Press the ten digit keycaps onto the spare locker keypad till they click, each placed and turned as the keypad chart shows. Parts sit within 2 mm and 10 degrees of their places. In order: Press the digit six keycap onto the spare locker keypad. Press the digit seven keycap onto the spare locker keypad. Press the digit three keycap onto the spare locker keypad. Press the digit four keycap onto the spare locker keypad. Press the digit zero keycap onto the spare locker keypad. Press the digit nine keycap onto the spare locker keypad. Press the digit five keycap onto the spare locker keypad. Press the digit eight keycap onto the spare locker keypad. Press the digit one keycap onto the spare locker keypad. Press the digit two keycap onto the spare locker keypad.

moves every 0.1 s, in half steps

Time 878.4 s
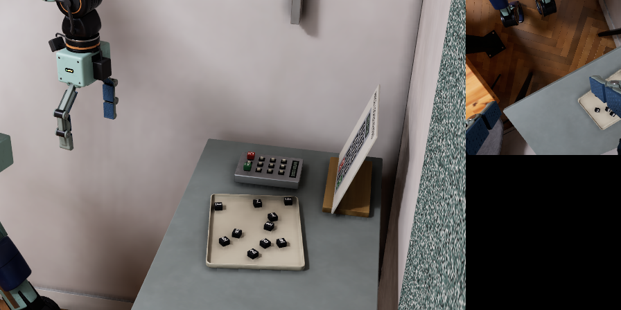C529 R433683593499600500544501590138e352595623

hold
B502502500
B506507500
B513513500
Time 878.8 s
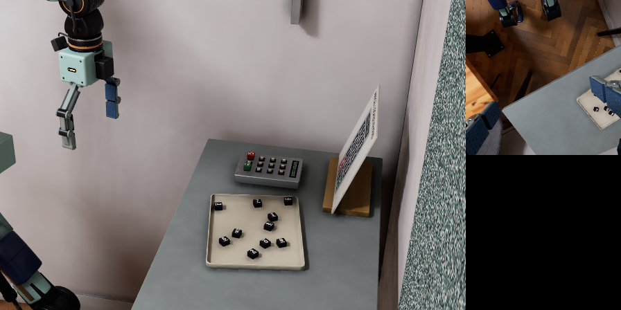C529 R435683594500600500544500590138e354595623

B519519500
B525525500
B529530500
B532533500
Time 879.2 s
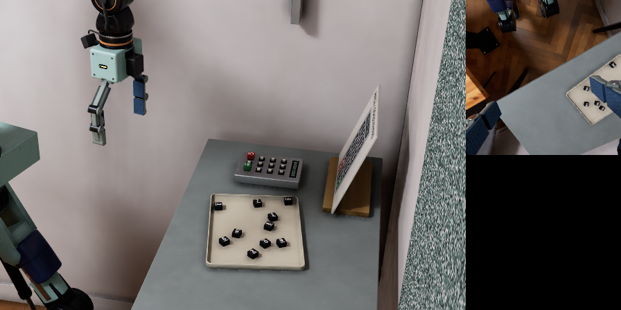C529 R451683599500600500544500590138e367595628

B534534501
B534534501
B533533500
B531531500
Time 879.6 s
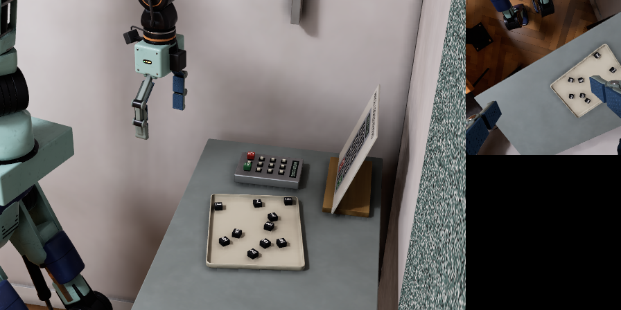C529 R470683606499600500544501590138e387595635

B528529500
B524524500
B518518500
B512512500
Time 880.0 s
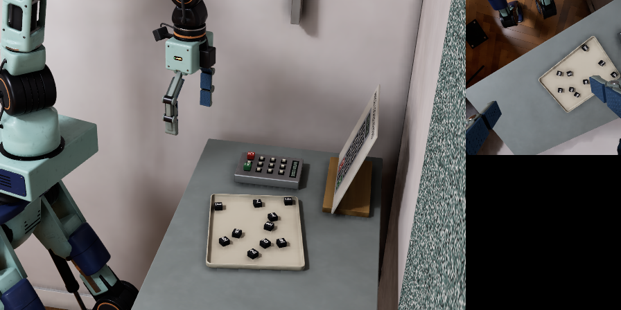C529 R483683611499600500543501590138e401595640

hold
hold
hold
hold
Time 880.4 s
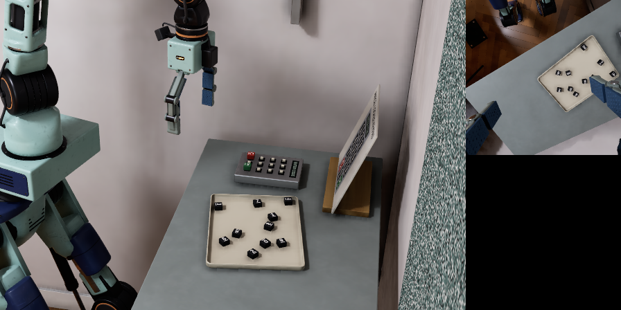C529 R483683611499600500544501590138e403595641

hold
hold
R502512502500500500460
R508526503500500500460
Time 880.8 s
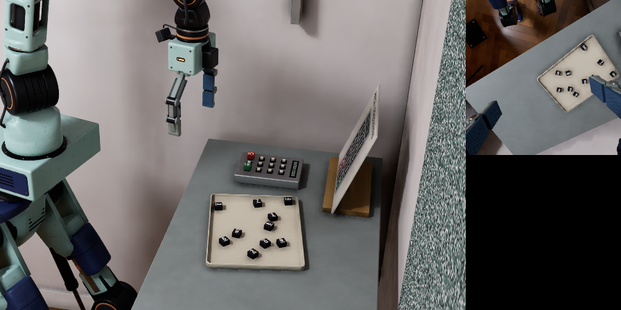C529 R484685611499600500544501590134e403595640

R519548508500498500460
R528566513500496500460
R539588519500496500460
R547600522500496498460
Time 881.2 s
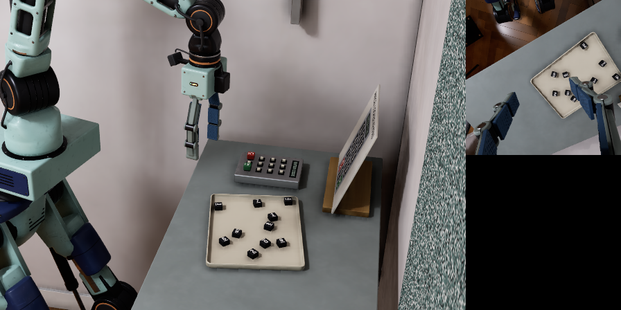C529 R491701614499600500541501591080e410598634

R551610524500494498460
R549614524500494498460
R551618524500494498472
R549616524
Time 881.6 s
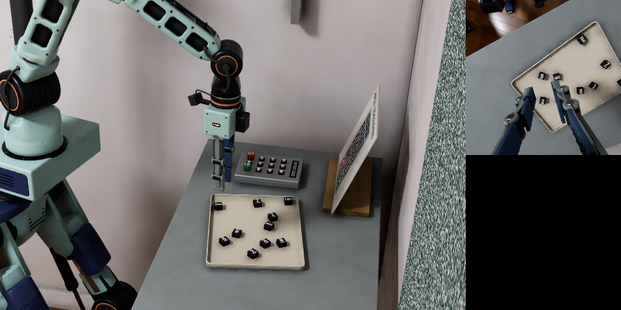C529 R500723619498600500537501593030e427606623

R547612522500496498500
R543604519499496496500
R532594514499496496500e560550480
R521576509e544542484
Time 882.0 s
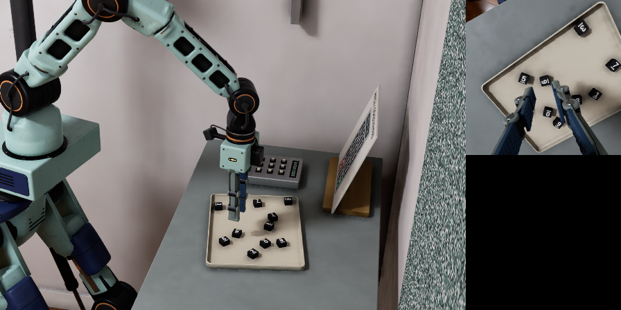C529 R509748624499600500534501594030e443618618

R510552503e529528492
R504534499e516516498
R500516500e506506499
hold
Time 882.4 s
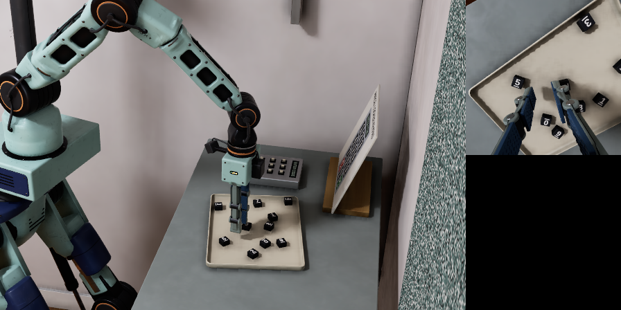C529 R510754624500600500534500594030e448622617

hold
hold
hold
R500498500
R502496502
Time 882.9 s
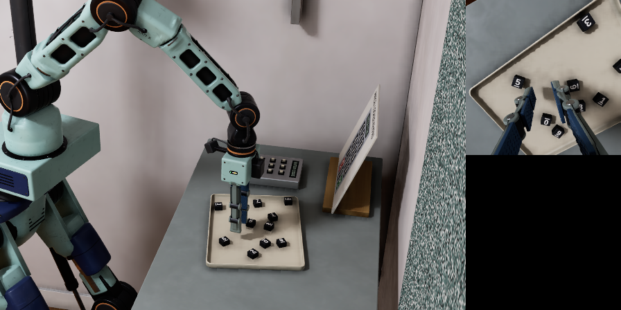C529 R510754624500600500534500594030e447622617

R507496509
R513496521500502500500
R523498535500506500500
R530498547500508500500
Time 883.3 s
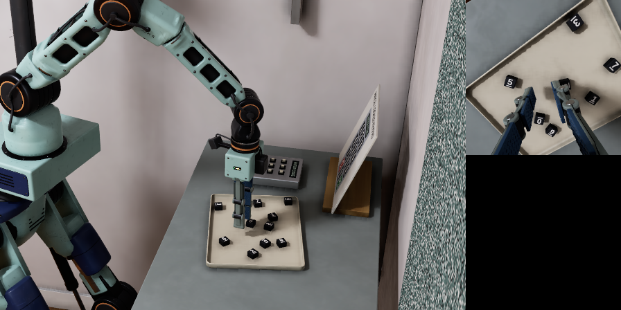C529 R513753628500600500536500593030e449622620

R525502541500506500500
R518504530502504500500
R510504517
R505504505
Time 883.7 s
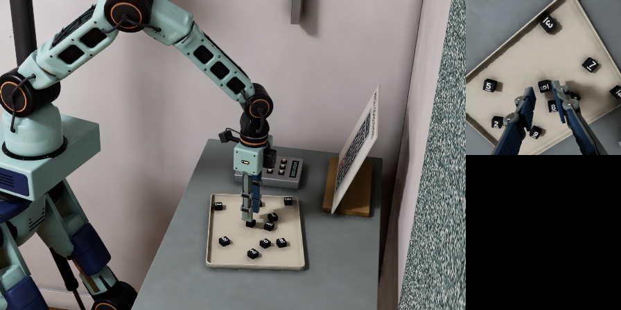C529 R517754635500600500539500592030e453624623

hold
hold
hold
R500510500
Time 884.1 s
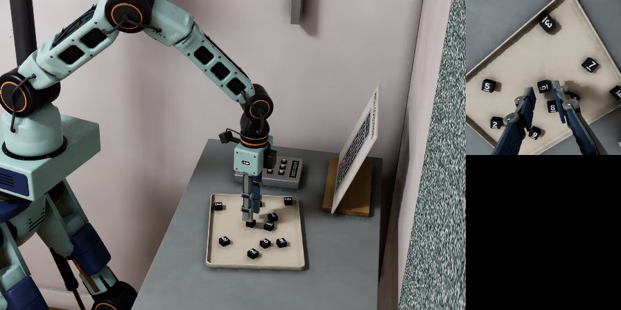C529 R517754635500600500539500592030e453625623

R500518500
R500522502
R500520502
R502514500
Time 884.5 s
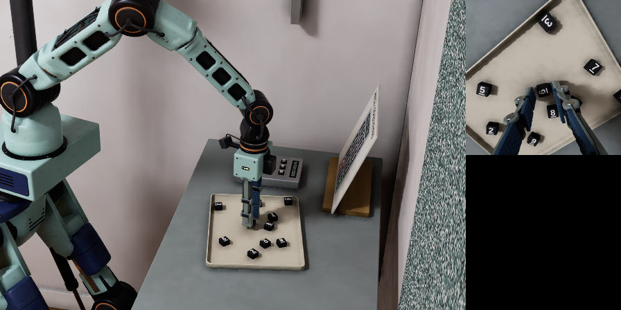C529 R517759635500600500539500592030e455627623

hold
hold
R498500498500500500470
hold
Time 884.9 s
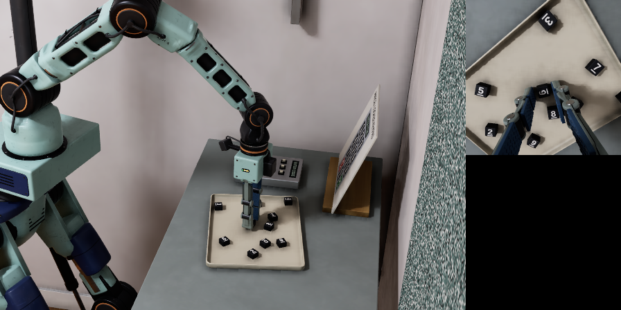C529 R517759635500600500539500592027e455627623

R500500500
hold
hold
hold
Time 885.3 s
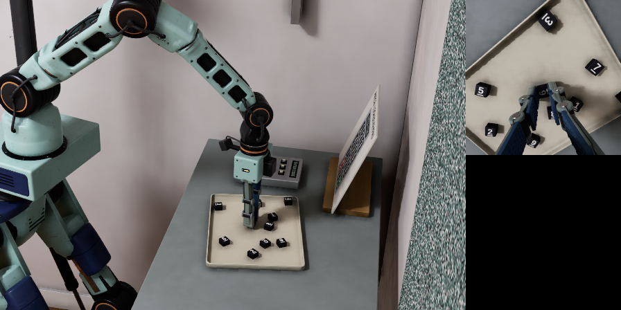C529 R517759635500600500539500592018e455627623

hold
hold
R500488500
R500474502
R501458510498490500500
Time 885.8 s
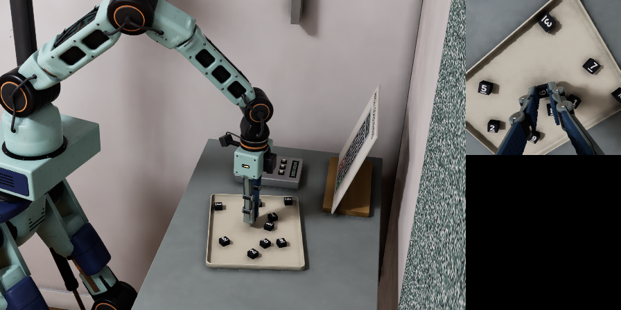C529 R517756636500600500538500592018e454626623

R505448524498476500500
R512446549500456500500
R519450568500436500500
R523466584500420500500
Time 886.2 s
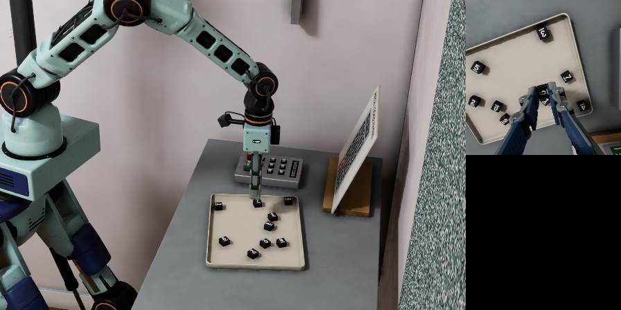C529 R521745647500600500501500600018e452622626

R524482594500412500500
R524494596500410500500e534532514
R526500593500410500500e538538513
R526502595500408500500
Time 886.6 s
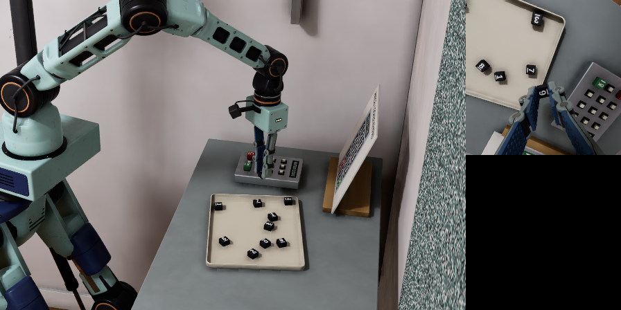C529 R526743668499600500437500578018e459628629

R524504596500410500500
R523510588502416498500
R520514576502426498500
R515518557502446500500
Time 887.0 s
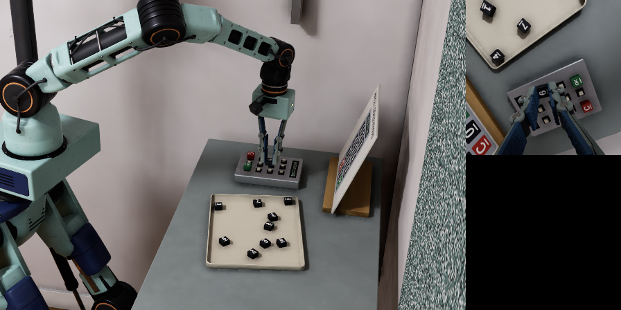C529 R531746686499600500404499529018e467637636

R509520537500466500500
R504516518500482498500
R501510506
R500504500
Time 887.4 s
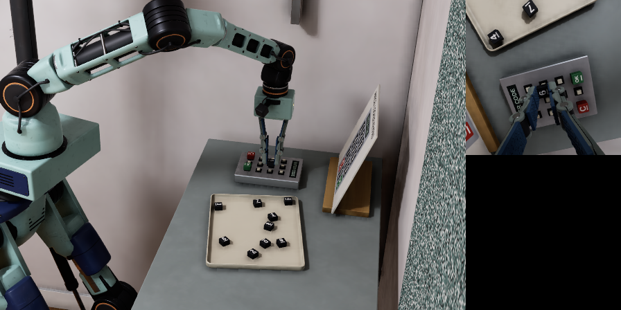C529 R532749689500600499402500518018e469641639

hold
hold
hold
R500506498
R500510498500498500500
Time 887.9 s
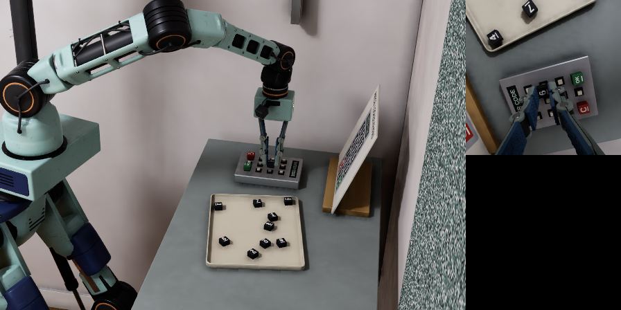C529 R532750689500600499402500518018e470641639

R500512498
R498512500500498500500
R498512500
R500512500
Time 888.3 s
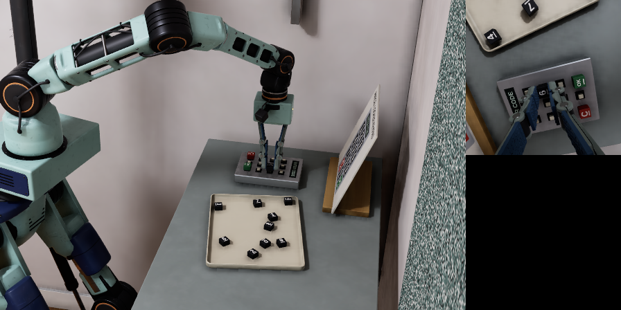C529 R531752689500600499401500517018e470643639

R500512500
R502512500
R502512500
R502516500
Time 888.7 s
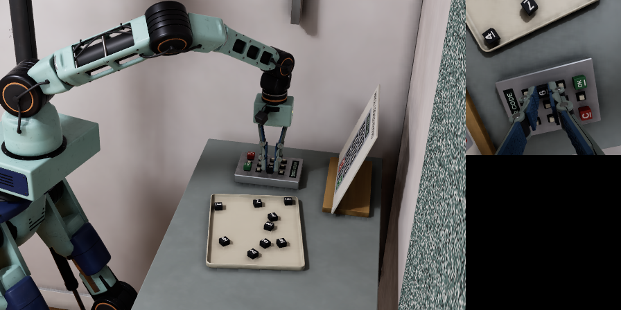C529 R531753689500600500401500517018e471644639

hold
hold
R502508500
R502502500
hold
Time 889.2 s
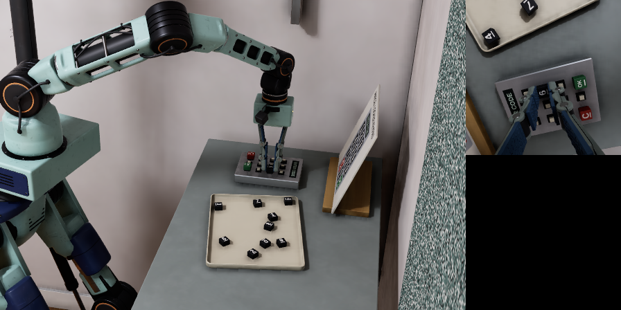C529 R531753689500600499401500517018e471643639

hold
R502502500500500500510
R502502500500500500508
hold
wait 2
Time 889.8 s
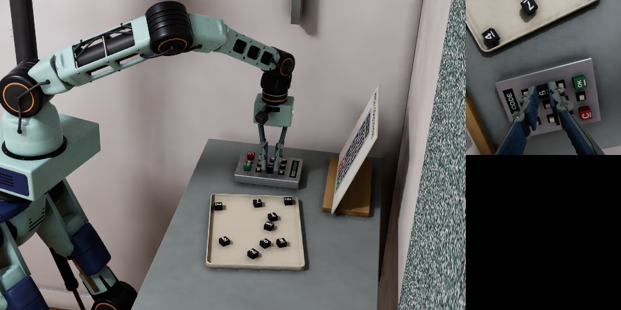C529 R531753689500600499401500517018e471644639

hold
R500500500
hold
hold
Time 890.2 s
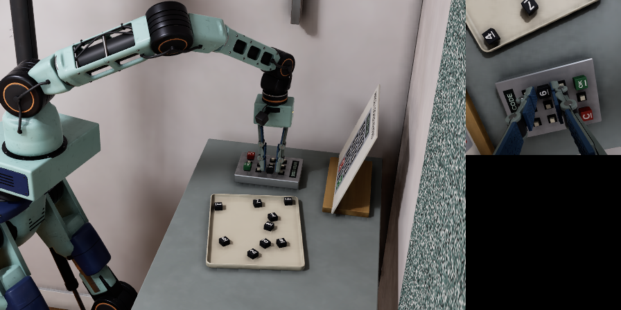C529 R532754689500600499401500517026e471644639

hold
R500488500e499500490
R499478496500498500504e495492489
R496470482500494500500
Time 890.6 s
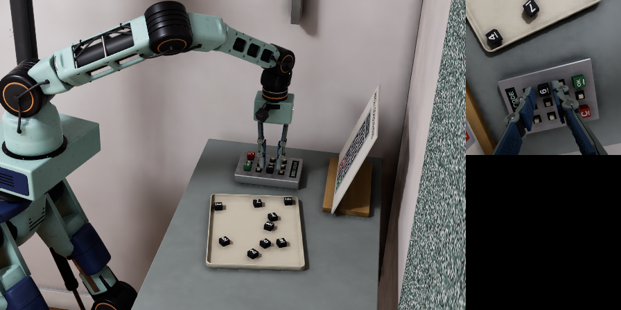C529 R531750688500600500401500515030e470643638

R490466467500488500500
R480476436500478500500
R474490407500468500500
R470508391500462500500
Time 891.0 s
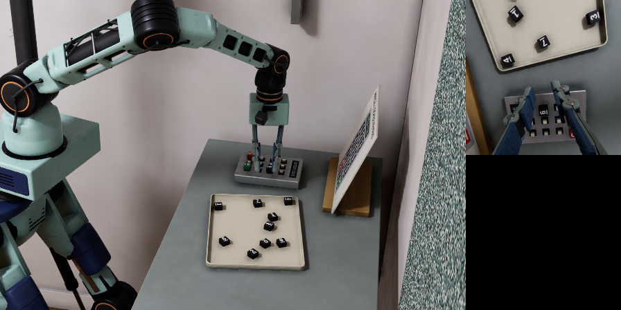C529 R527746673501600500400501496030e464636628

R468522393500462502500e468496421
R476530422500472502500e480508440
R486532449500482500500e491512463
R493528475
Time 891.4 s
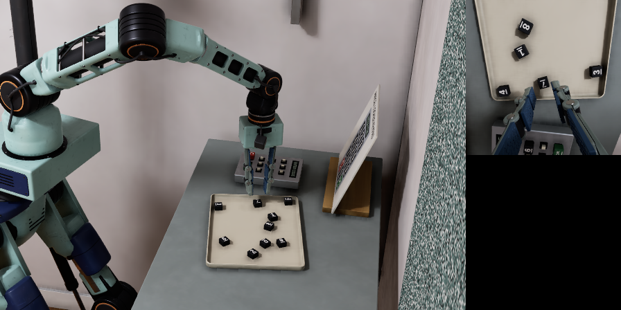C529 R522752658500600501403501478030e459637615

R497518492498498502500
R500510498
hold
R500500500
hold
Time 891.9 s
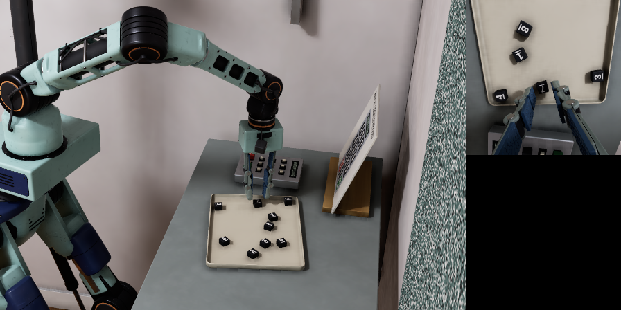C529 R522754657499600500403499477030e460638614

hold
R502510500
R502518502
R502522502
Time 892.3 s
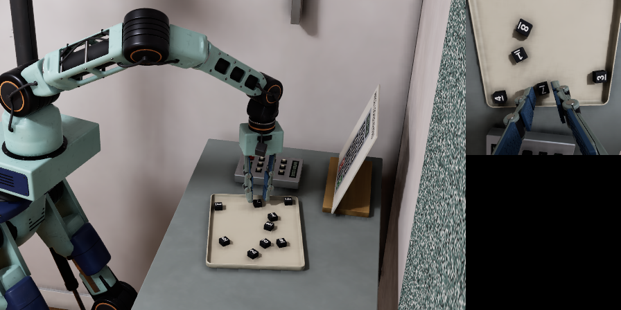C529 R522756657499600500403499477030e461639615

R500520500
R500514500
R500506500
hold
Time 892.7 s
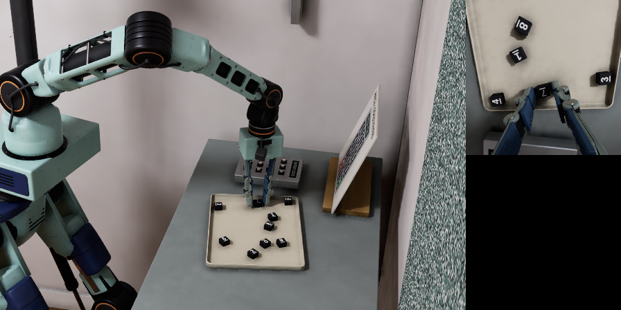C529 R522759657499600500403499477030e462641615

R500500500500498498470
hold
R500500498500500500500
hold
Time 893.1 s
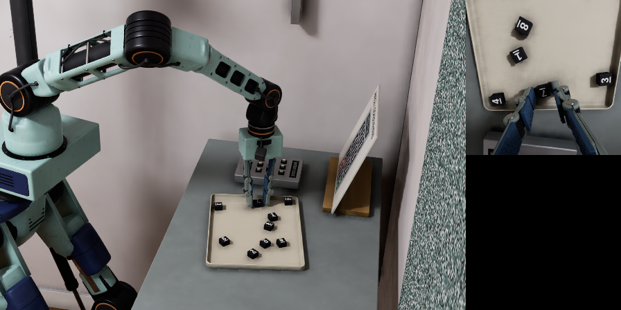C529 R522759657500600500403500477030e462640615

R500500500
hold
hold
hold
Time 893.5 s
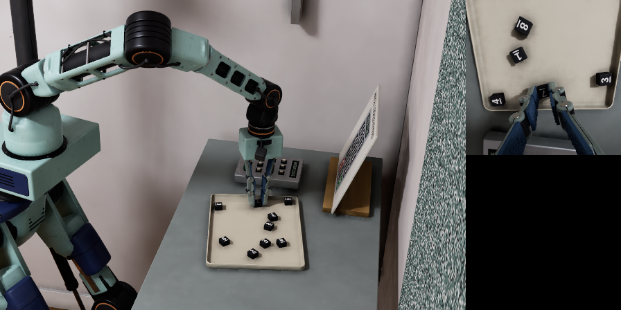C529 R522759657500600500403500477018e462641615

hold
hold
R500488500
R500474502500502500500
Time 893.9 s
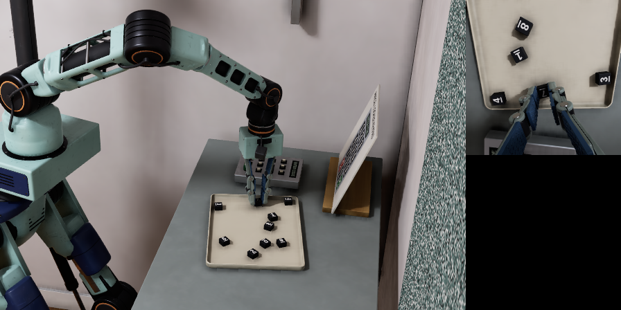C529 R522758657500600500403500477018e461640615

R499460508500510500500
R500452518500522500500
R503448536500540500500
R505454552500558502500
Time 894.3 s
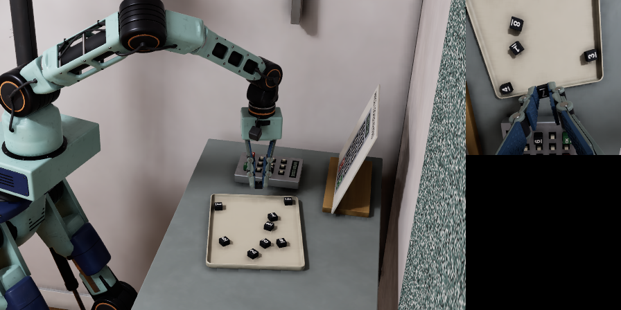C529 R523747663500600500400500500018e459634619

R506472564500572502500e506484550
R505486570500582500500e511490555
R505494572500584500500e512492561
R505498572502584500500
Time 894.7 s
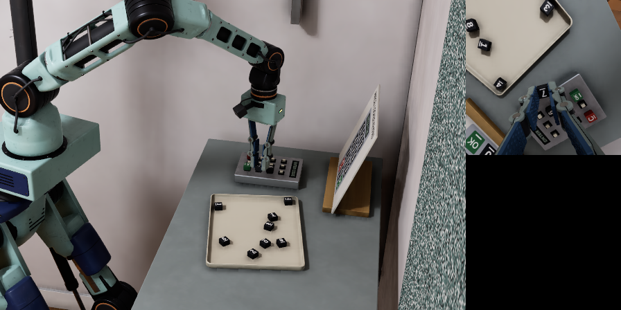C529 R524744678500600500418500557018e461631631

R507500572502584500500
R507502572500584500500
R505502572500584500500
R505504572502584500500
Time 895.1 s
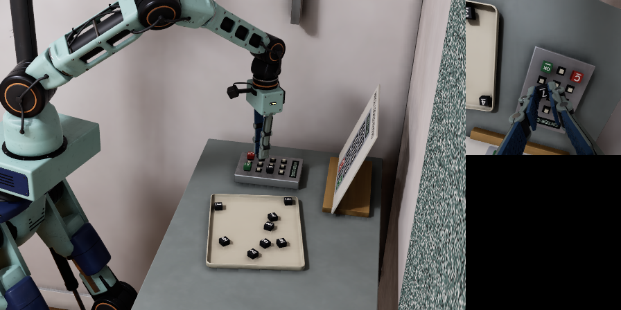C529 R525745693500600500467500595018e464631646

R506508566502578500500
R505514558500570500500
R504518544500552500500
R501518526500532498500e508514519
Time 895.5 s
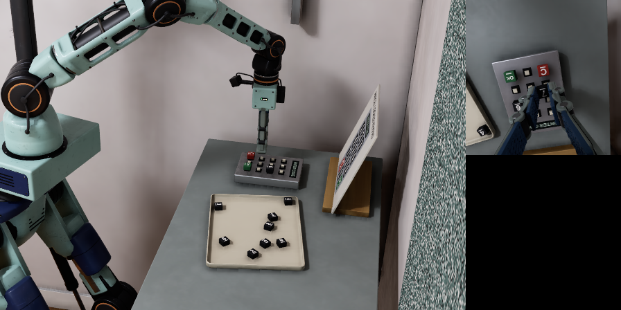C529 R527748704500600500513500599018e465634657

R502516512502516498500e507510507
R501512504e504506503
R500506500500500500500
hold
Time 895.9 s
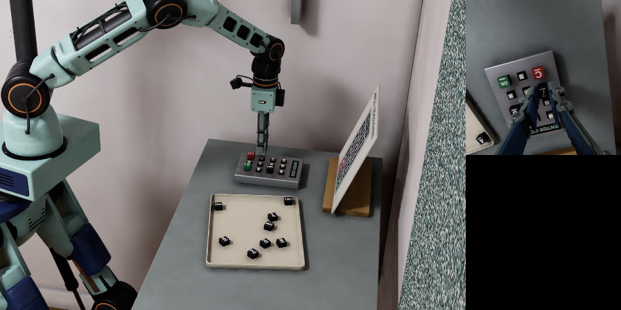C529 R527750705500600500517500599018e466635658

hold
hold
R500504498
R500508498
R500512498500502500500
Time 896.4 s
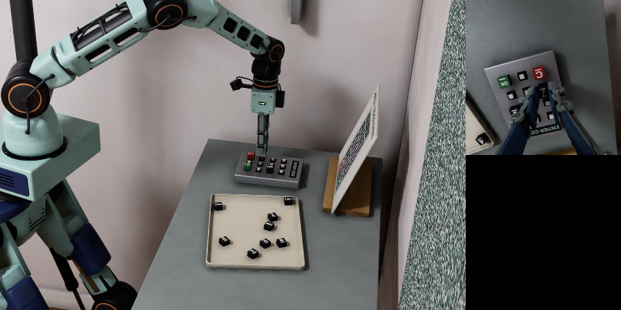C529 R527751705500600500517500599018e466636658

R500512500
R500512500
R500512500
R500512500
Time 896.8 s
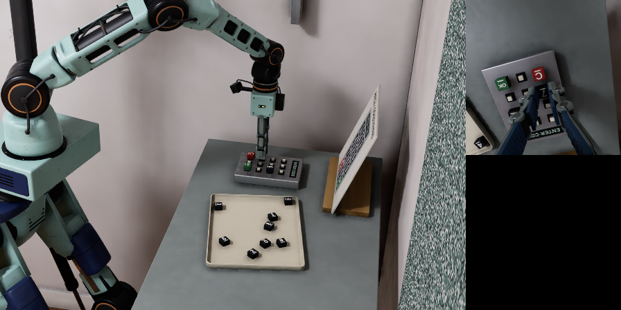C529 R527753705500600500518500598018e467637659

R500514500
hold
hold
R500508500
R500502500
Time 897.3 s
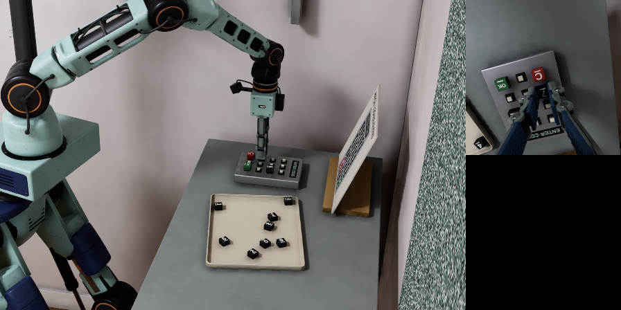C529 R527753705500600500518500598018e467637659

R500500500
hold
hold
R500500500500500500510
R500500500500500500508
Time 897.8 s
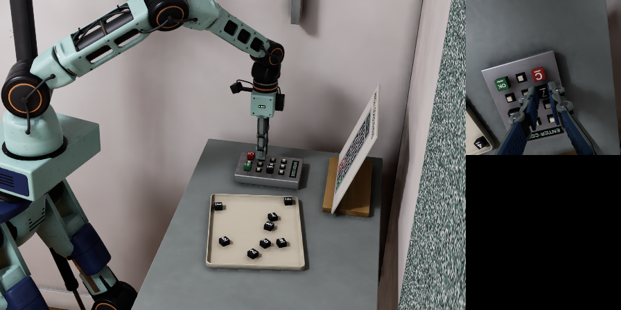C529 R527753705500600500518500598018e467637659

hold
hold
hold
hold
R500490498
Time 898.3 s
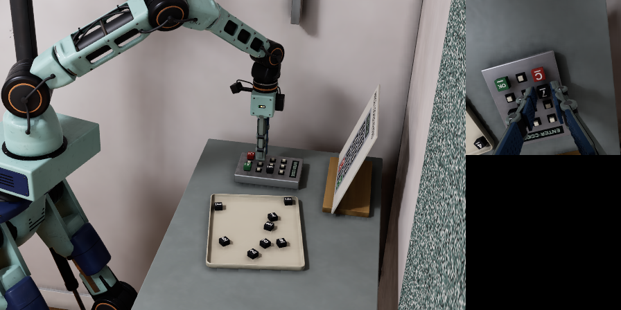C529 R527753705500600500518500598026e467637659

R498478496500498500504
R492468487
R486464471500496500500
R471474445500492500500
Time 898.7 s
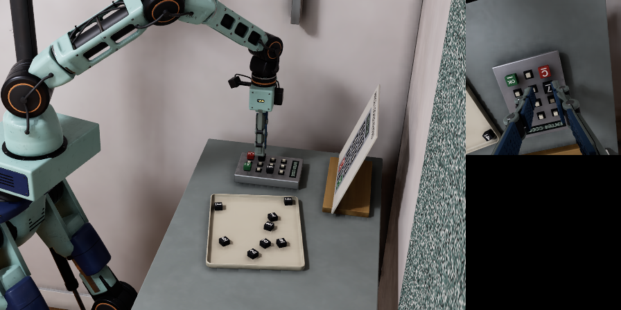C529 R525747702500600500516500599030e464632656

R457486419500488500500
R447496400500486502500
R442500390500484502500e459456429
R439508387500482502500e457462429
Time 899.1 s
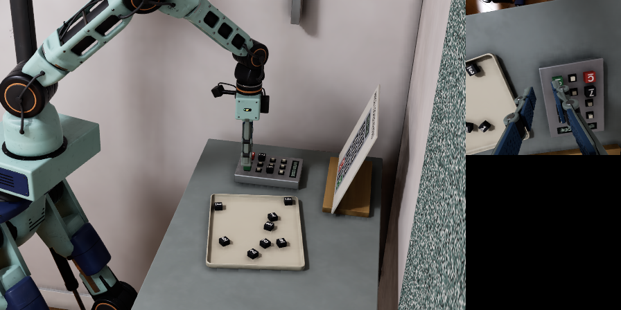C529 R514745681500600500506500600030e455621643

R439514387498482500500e458468437
R442522394498484500500e463478446
R450524406498488502500
R463528428498490502500
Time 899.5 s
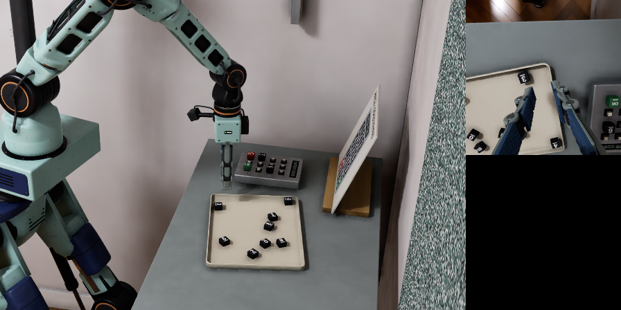C529 R502749661501600500495500600030e446616631

R478526454
R489520479
R497514492
hold
